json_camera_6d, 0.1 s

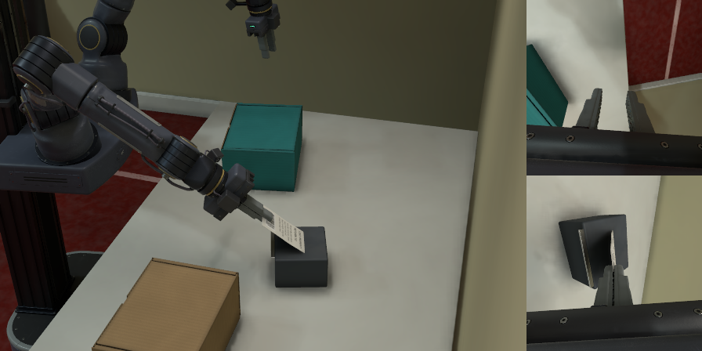R 5 85 1578, 78 54 33, 63 -66 -41, 0. L 16 -355 2157, 18 78 60, 46 -60 65, 30. Base. Camera 1046, -2 -85 -53
{"right": {"position": [0.005, 0.085, 1.578], "rotation": [0.003, -0.526, 0.850, 0.632, -0.658, -0.410], "gripper": 0.000}, "left": {"position": [0.016, -0.355, 2.157], "rotation": [-0.867, -0.164, 0.470, 0.465, -0.604, 0.647], "gripper": 0.030}, "base": [0.000, 0.000, 0.000]}

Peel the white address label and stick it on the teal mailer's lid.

{"right": {"position": [0.004, 0.050, 1.560], "rotation": [-0.005, -0.527, 0.850, 0.632, -0.660, -0.405], "gripper": 0.000}, "left": {"position": [0.016, -0.355, 2.157], "rotation": [-0.867, -0.163, 0.471, 0.465, -0.603, 0.648], "gripper": 0.030}, "base": [0.000, 0.000, 0.000]}
